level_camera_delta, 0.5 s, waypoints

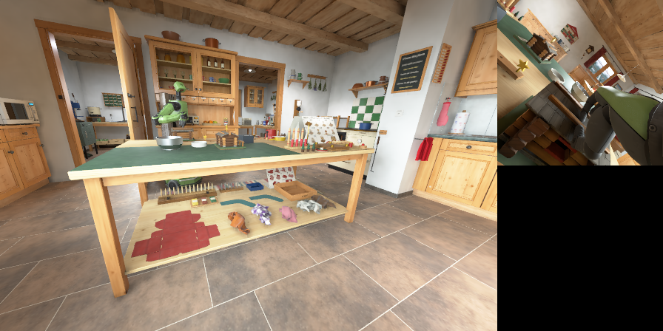R -662 118 1699, -8 88 -48, 36 -42 -83, 2, tips 18 33 106, 20 55 107, 7 45 63, -10 43 56. Base. Camera 988, 1 27 96, 100 -2 0

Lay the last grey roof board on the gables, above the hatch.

R501499499500500500504t501497501i500503500m500500500r500500500 B500500500
